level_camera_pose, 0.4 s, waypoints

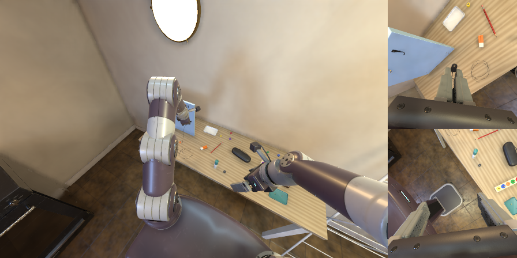R 188 509 199, -26 93 25, 82 7 57, 94. L -39 643 631, 16 89 43, 14 41 -90, 9. Base. Camera 967, 0 75 66, 100 0 0
R547627300474593525582507557094 L490661408516589543514541410009 B500500500

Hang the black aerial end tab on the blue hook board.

L485655419521586546553529421000
